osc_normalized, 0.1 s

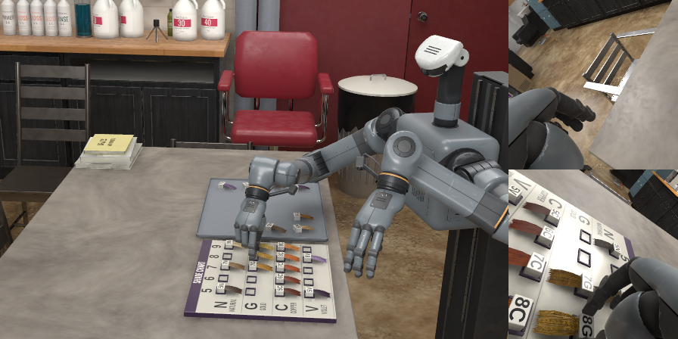R 554 -23 795, 1 3 -100, 58 81 4, 10, tips 16 29 123, 25 65 124, 6 45 63, -14 43 56. L 434 443 1003, 0 0 -100, -71 -70 0, 96, tips 17 13 122, 29 -106 123, 6 -107 125, -18 -107 121. Base. Camera 944 1599 1633, -22 -91 -34, -97 22 2

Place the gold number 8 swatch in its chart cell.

[0.000, 0.001, -0.004, 0.000, 0.000, 0.000, 1.00, -0.007, -0.028, 0.006, 0.003, 0.028, 0.006, 0.000, 0.000, 0.000, 0.000, 0.000, 0.000, 0.000, 0.000, 0.000, 0.000, 0.000, 0.000, -1.00, 0.000, 0.000, 0.000, 0.000, 0.000, 0.000, 0.000, 0.000, 0.000, 0.000, 0.000, 0.000, 0.000, 0.000, 0.000]
